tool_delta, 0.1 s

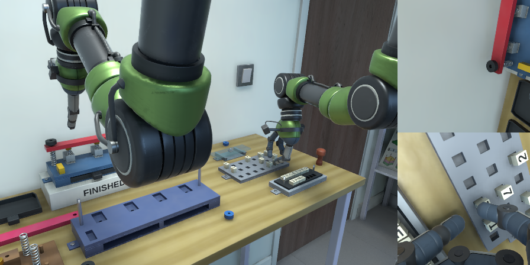R 256 410 914, -14 94 31, -23 -33 91, 0, tips 0 -8 145, 12 21 147, -12 -22 98. L -312 168 723, -48 55 68, 32 83 -45, 126, tips 0 75 145, 12 -74 147, -12 -74 147. Base. Camera 471, 1 34 94, 100 -2 0

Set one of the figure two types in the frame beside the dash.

R519527511504492558500t500500500i500500501m500500500 L500500500 B500500500
